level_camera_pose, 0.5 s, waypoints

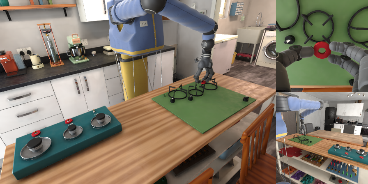R 430 474 994, 0 100 -1, 88 0 47, 30, tips 0 -28 159, 15 24 160, -15 24 160. Base. Camera 584, -3 47 88, 100 7 0
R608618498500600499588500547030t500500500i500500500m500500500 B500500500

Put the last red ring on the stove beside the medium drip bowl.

R560618484499600499588501547015t500506498i500494498m500494498
